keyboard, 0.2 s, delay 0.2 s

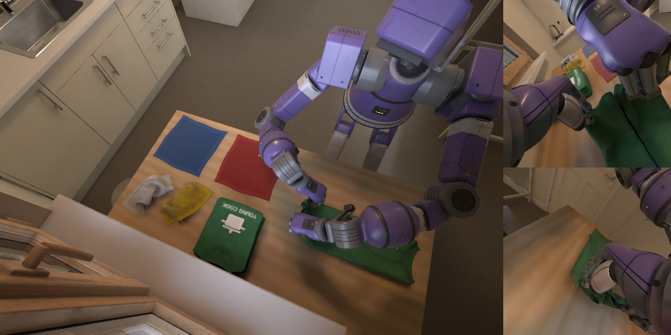R 141 892 311, -3 100 1, 91 3 -41, 0, tips 15 44 123, 23 57 125, 3 56 125, -12 52 122. L 94 892 204, -5 100 3, 92 6 -39, 0, tips 16 -35 124, 22 -50 126, 5 -51 126, -13 -47 122. Base. Camera 1816, -7 90 44, 100 8 0

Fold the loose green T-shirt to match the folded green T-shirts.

R> d25 r16 s11 L> d25 r16 s11 i1 j1 x1
